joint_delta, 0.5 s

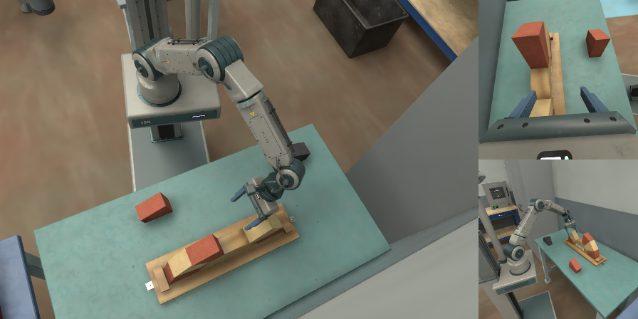R joints -35 44 -6 79 -30 70 -60, 605 196 194, 14 -54 -83, -97 -25 -1, 88. Torso joints 537. Base. Camera 895 12 1234, -40 18 -90, 20 97 11

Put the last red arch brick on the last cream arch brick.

R472449425744375383619500 B500500500
